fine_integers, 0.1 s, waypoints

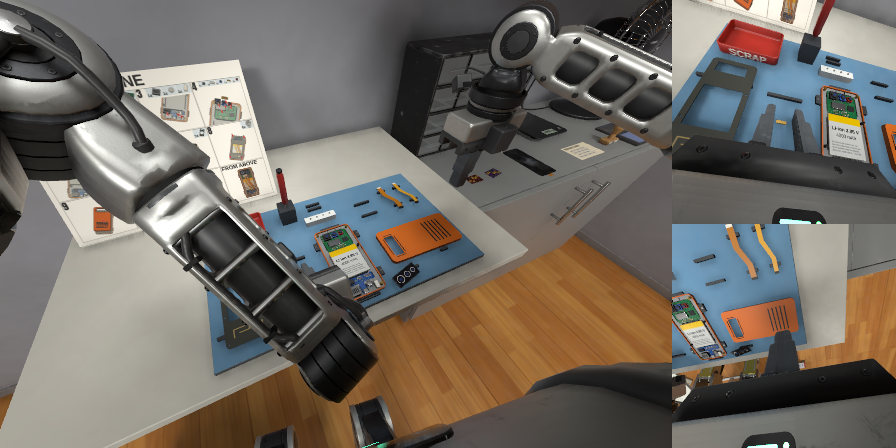R 408 -328 140, 0 0 -100, 16 -99 0, 0. L 347 -10 41, 80 14 -58, 17 -99 0, 25. Base. Head -15 47. Camera 117 -20 411, 65 -17 -74, -26 -97 0
40774,-32846,14029,-31316,-2489,18,0,34721,-983,4146,-27168,-2313,-14029,2487,0,0,0,-2595,8283

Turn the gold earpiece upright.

40802,-32826,14055,-31333,-2508,-61,16,34702,-966,2613,-27323,-1893,-14107,2487,24,10,3,-2617,8278
